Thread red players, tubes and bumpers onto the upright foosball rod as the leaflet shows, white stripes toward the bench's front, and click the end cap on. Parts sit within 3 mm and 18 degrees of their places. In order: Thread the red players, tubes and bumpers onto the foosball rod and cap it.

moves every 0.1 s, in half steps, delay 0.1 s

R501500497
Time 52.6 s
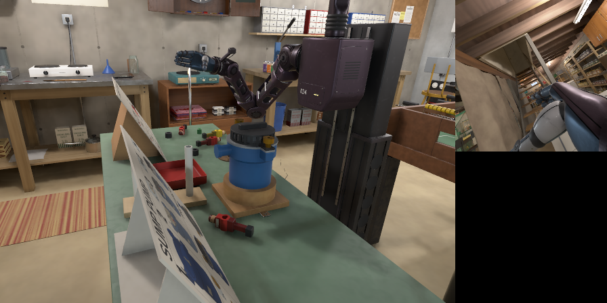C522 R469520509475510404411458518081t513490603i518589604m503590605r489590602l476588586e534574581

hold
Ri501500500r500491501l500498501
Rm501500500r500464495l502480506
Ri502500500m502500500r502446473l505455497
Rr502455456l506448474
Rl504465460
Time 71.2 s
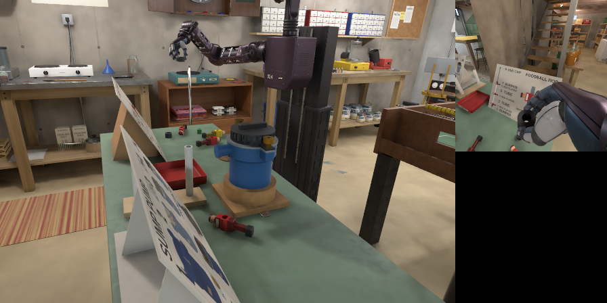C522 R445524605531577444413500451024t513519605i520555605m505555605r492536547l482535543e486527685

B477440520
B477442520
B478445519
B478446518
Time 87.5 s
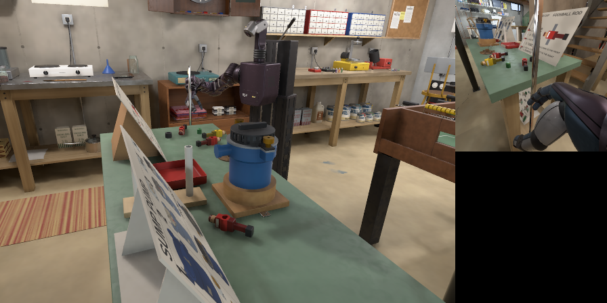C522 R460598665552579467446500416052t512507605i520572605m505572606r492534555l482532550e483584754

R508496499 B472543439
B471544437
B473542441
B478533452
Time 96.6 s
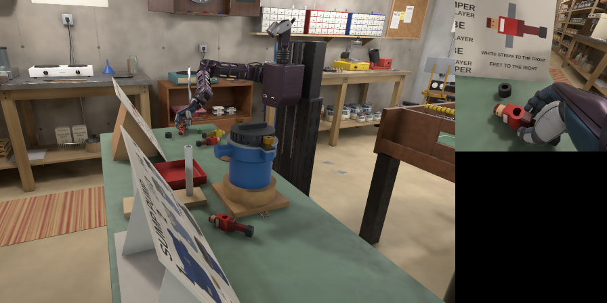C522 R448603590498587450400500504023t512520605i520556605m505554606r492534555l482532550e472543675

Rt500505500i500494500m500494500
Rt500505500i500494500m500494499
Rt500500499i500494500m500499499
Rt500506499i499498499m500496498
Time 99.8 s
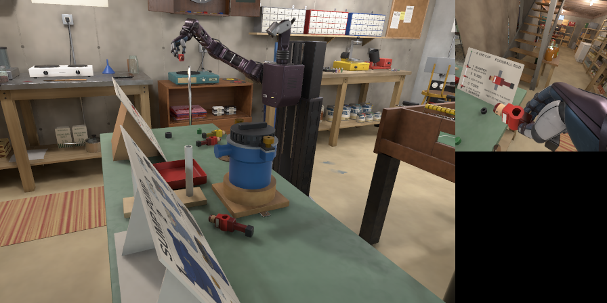C522 R439524647519586453408500461013t514524605i520550606m505548606r492536547l482535542e483521725

hold
hold
hold
R520498496499498503500
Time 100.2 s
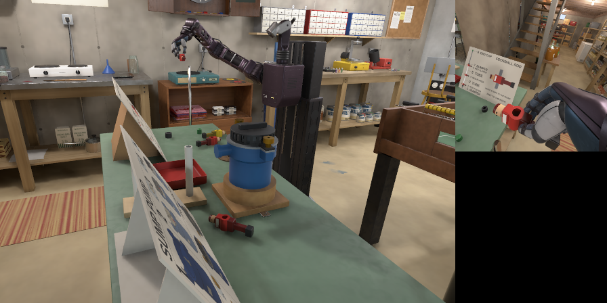C522 R440524647520587454408500460013t513524605i520550606m505549606r492536547l482535542e484521726

R541500494500498504500
R550506495500496506500
R543514496500494506500
R526522496500496504500
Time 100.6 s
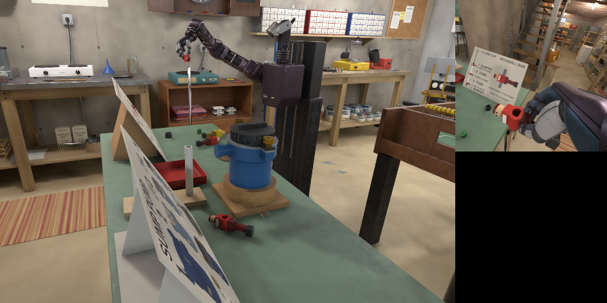C522 R447525646518587455409497459013t513524605i520550606m505549606r492536547l482535542e485522729

R512528497
R503534497
R501534497
R502536499
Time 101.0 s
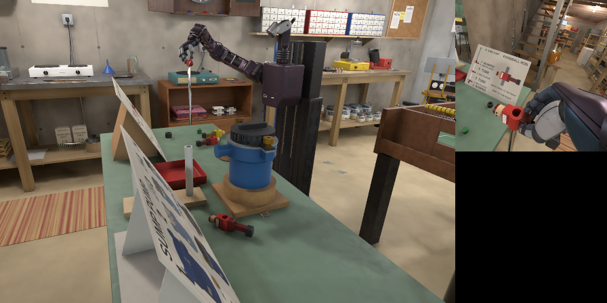C522 R449531646517587455410496458013t513524605i520550606m505549606r492536547l482535542e486525732

R502540499
R502560499
R502582499e504530522
R502600499
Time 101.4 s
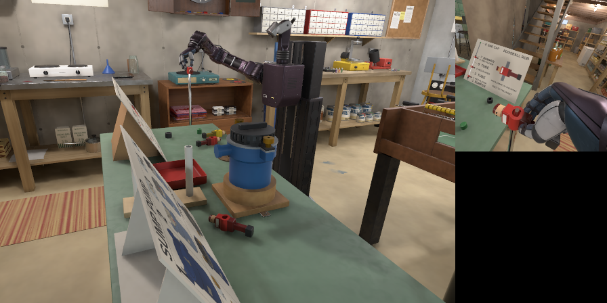C522 R449542646517587455410496458013t513524605i520550606m505549606r492536547l482535542e485529734

R502610499
R502614499
R502618499
R502616499
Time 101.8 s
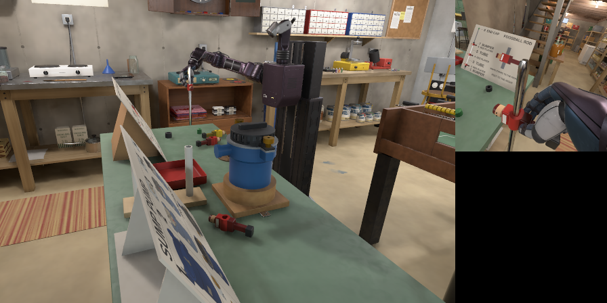C522 R448564646517587455410496458013t512524605i520550606m505549606r492536547l482535542e486537738

R502616499e501528508
R502614499
R504616499
R504618499
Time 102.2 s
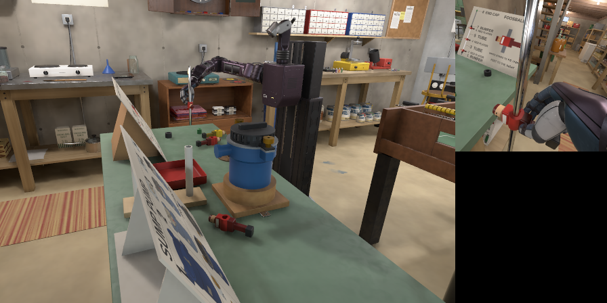C522 R449587646517587455410496457013t512524605i520550605m505549606r492536547l482535542e486543739

R502616499
R503616501
R502616499
R502616499
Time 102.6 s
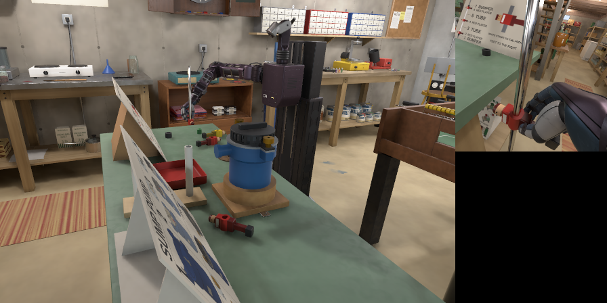C522 R449611646518587455410496457013t513524604i520550606m505549606r492536547l482535542e484551737

R502616499
R502616499
R502616499e497570471
R502616499e503576471
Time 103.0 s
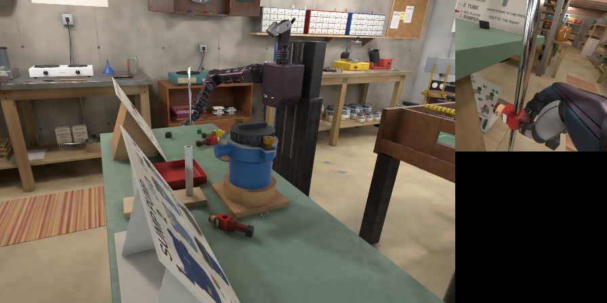C522 R449635646518587455410496457013t513524604i520550606m505549606r492536547l482535542e481563732

R500616500e510582470
R500618500
R499616498
R499616498
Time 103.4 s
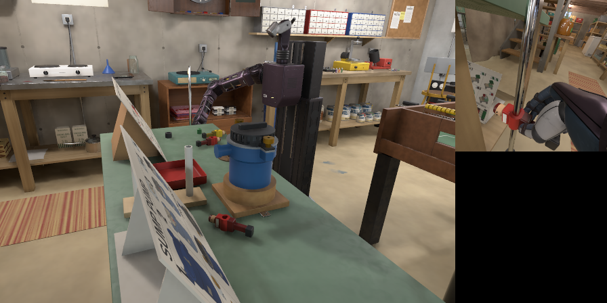C522 R449658646518587455410496457013t513524604i520550606m505549606r492536547l482535542e483579726

R500614500
R500610500
R500600500
R500582500
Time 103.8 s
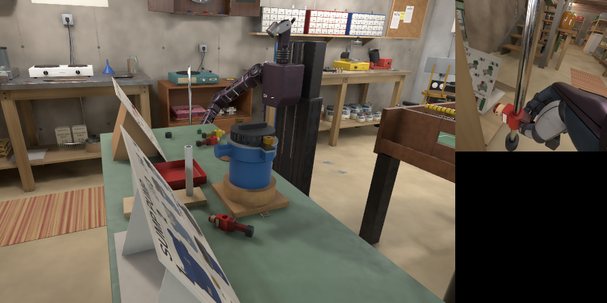C522 R449678646518587455410496457013t513524604i520550606m505549606r492536547l482535542e490597717

R502564499
R500544500
R499528498
R500514500
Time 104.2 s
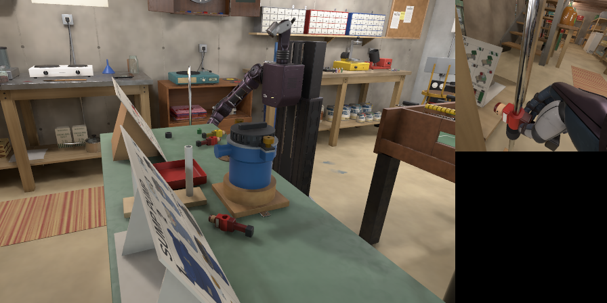C522 R449693646518587454410496457013t513524604i520550606m505549606r492536547l482535542e496607706

hold
R499500498
R499500498
hold
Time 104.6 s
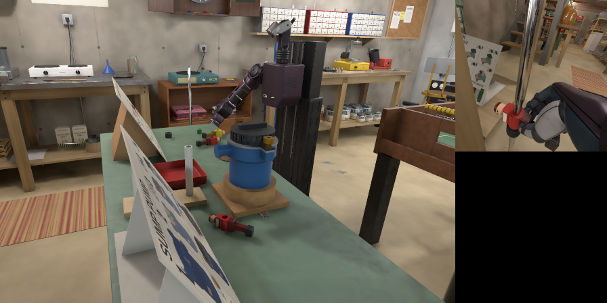C522 R449694646518587455410496457013t513525604i520550606m505549606r492536547l482535542e497609704

hold
Rt500512497i499494498m499493497
Rt499500500i500499500m500499500
Rt500498500i500502500m500502500
Rt500496500i500504500m500504500
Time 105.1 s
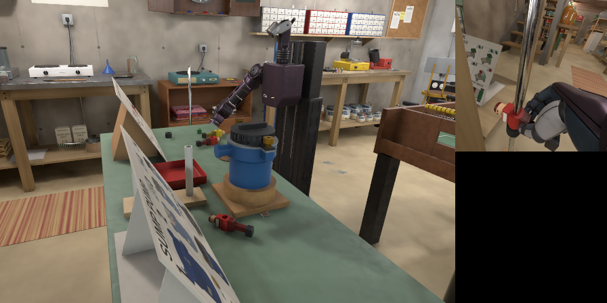C522 R449694646518587455410496457013t513524605i520551606m505549606r492536547l482535542e497609704

Rt500491499i500511499m500513499r500500501l500499501
Rt500479499i500523499m500525498r500499504l501497503
Rt500485500i500520499m500521499r500499503l500499504
Ri500512500m500512499r500498505l500499503
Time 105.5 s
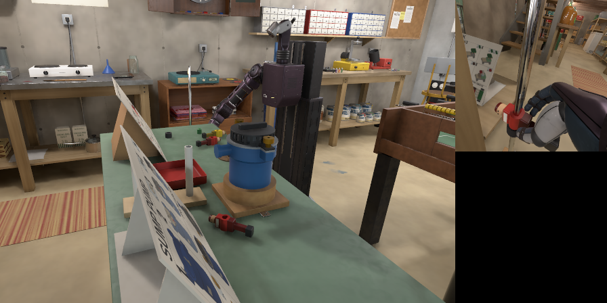C522 R449694646518587455410496457034t513515604i520562606m505562606r492536548l482534543e497609704

Rr500500503l500500504
Rr500500503
Ri500499500r500500502l501500503
Rr500500502
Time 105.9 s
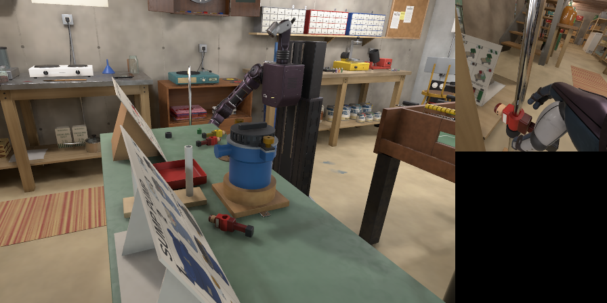C522 R449694646517587455410496457056t513505605i520574605m505574605r492535553l482533548e497609704

hold
Rr500500501
R500488506r500499501
R498470516
R499446530
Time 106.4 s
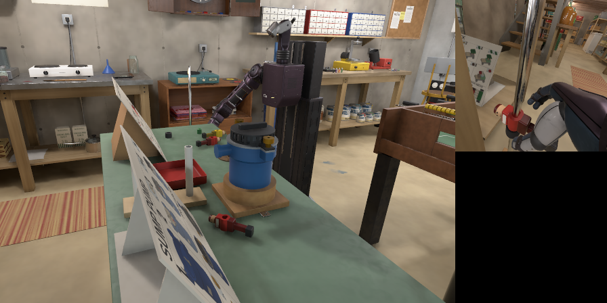C522 R449693647517587455410496458056t513505605i520573605m505574605r492534555l482533550e497608705

R509420538498498501500
R519402538497498499500
R529394534497498497500
R534392525496498495500
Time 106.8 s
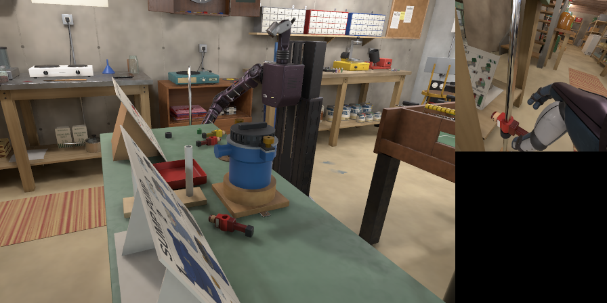C522 R450677654517587454410496457056t513505605i520573605m505574605r492534556l482533550e493598722

R538390519494498496500
R542392513494496496500e494414561
R543392506494496496500
R542392498494498496500
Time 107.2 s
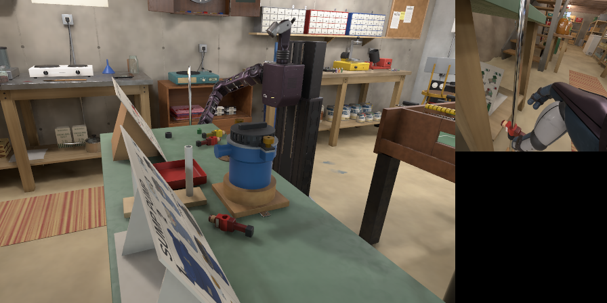C522 R458655658520585452410496456056t513505605i520573605m505574605r492534556l482533550e491581737

R544392491494498496500
R543394483494498496500
R544394476494498496500
R543396468494498496500
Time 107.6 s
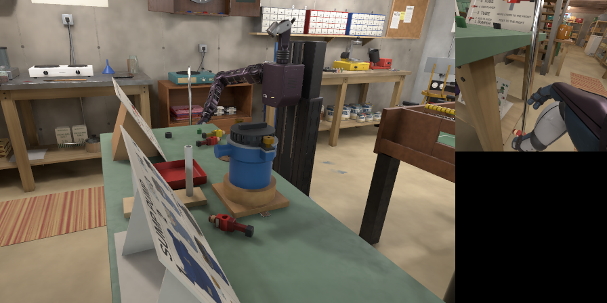C522 R467634656522583449410497456056t513505605i520573605m505574605r492534556l482533550e492567745

R540400460494498496500
R536402451491498495500
R533406442491500495500
R529410432491500495500
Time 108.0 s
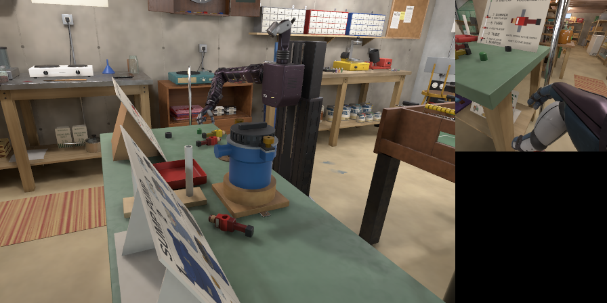C522 R474613648525580445410497456056t513505605i520573605m505574605r492534556l482533550e493561747

R525416423493502494500e457496452
R518422415494502496500e448498435
R513430409492502497500e445498423
R506438403492502497500
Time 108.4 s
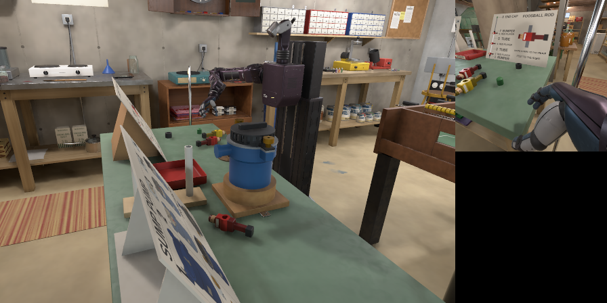C522 R479597632527576441410498457056t513505605i520573605m505574605r492534556l482533550e485560737

R500444399492504497500
R494452395492504497500
R489460392492504497500
R483468393492504497500
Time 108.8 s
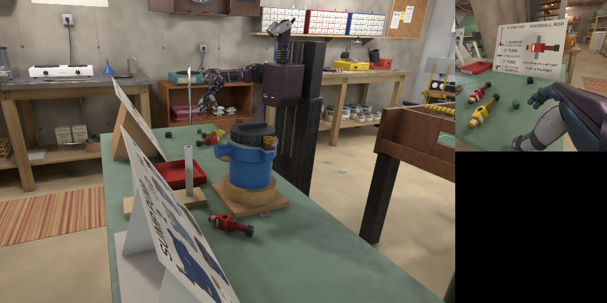C522 R479587614527573437409499459056t513505605i520573605m505574605r492534556l482533550e475561718

R478474390492504497500e481494398
R473480390492506497500
R469486390493506499500
R464492389493506499500
